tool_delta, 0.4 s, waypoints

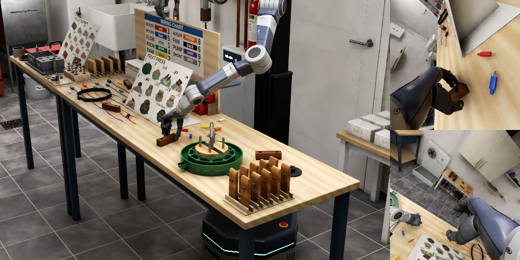R -114 443 2435, 0 100 0, -84 0 -54, 41, tips 15 19 124, 24 75 125, 6 75 125, -10 40 66, -21 39 60. L -110 952 2323, -14 98 -14, 71 0 -70, 42, tips 15 -18 124, 23 -75 125, 6 -75 125, -10 -40 66, -21 -39 60. Base. Camera 979, 0 37 93, 100 1 0

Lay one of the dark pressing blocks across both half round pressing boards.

R500500500500500500499t500500500i500501500m500501500r500500500l500500500 L500500500500499499466t500486500i500513500m500513500r500500500l500500500 B500500500
